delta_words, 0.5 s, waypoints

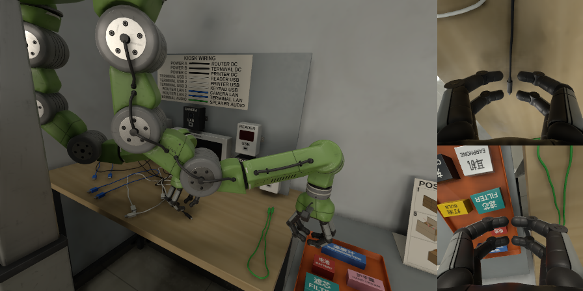R 281 414 514, 3 100 4, -78 0 63, 3, tips 19 -9 131, 18 10 130, -18 9 131, -18 -9 130. L -101 456 713, 4 100 -4, 74 0 67, 21, tips 19 18 131, 18 -18 131, -18 -18 131, -18 19 131. Base. Camera 1336, 2 28 96, 100 -6 0

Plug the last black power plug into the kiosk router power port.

R right 0 close 1t500500500i500500500m500500500r500500500 L right 1 down 33 near 1 open 1t500500500i500500500m500500500r500500500 B500500500
